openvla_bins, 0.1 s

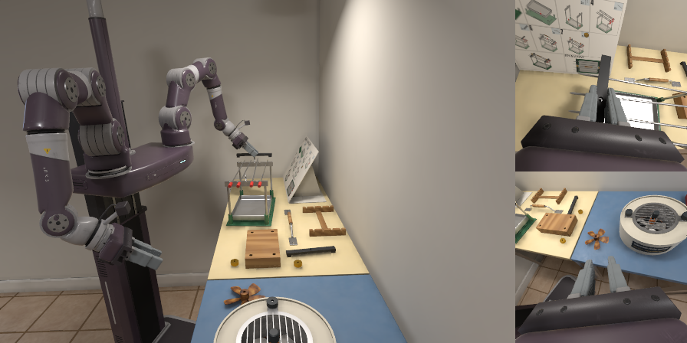R -249 212 743, 75 50 44, 36 26 -90, 26. L -14 -92 1548, 74 66 13, -11 31 -94, 18. Base. Camera 631, -5 -95 -30

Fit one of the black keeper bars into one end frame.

128 128 128 128 128 128 71 128 129 129 128 128 128 0 128 128 128
